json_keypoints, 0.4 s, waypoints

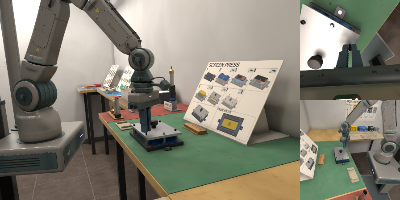R 445 -112 69, 0 1 -100, -62 -78 -1, 7. Base. Camera 430 -882 283, 4 99 -16, 100 -5 -6
{"arm": {"points": [445.3, -112.5, 188.8, 453.9, -101.2, 68.9, 437.1, -122.3, 68.8]}, "base": [0.0, 0.0, 0.000]}

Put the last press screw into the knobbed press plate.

{"arm": {"points": [446.4, -112.0, 178.8, 452.1, -104.2, 58.8, 439.5, -120.0, 58.8]}, "base": [0.0, 0.0, 0.001]}
